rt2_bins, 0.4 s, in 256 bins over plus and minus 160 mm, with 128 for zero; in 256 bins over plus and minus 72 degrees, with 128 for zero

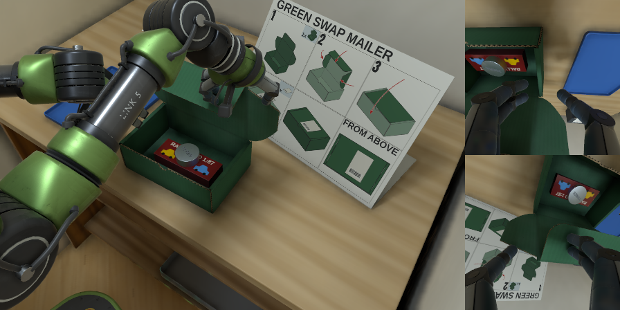R 567 -108 226, 35 28 -89, -61 79 1, 79, tips 0 -49 145, 12 46 147, -12 48 147. L 439 98 129, 50 7 -86, -16 99 -1, 45, tips 0 32 145, 12 -31 147, -12 -30 146. Base. Camera 164 -521 724, 45 48 -75, 73 -68 0

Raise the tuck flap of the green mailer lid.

0 133 126 128 126 129 140 97 128 128 128 128 129 128 128 128 128 140 152 190 120 135 87 94 128 133 128 128 123 128 128 122 128 128 128 128
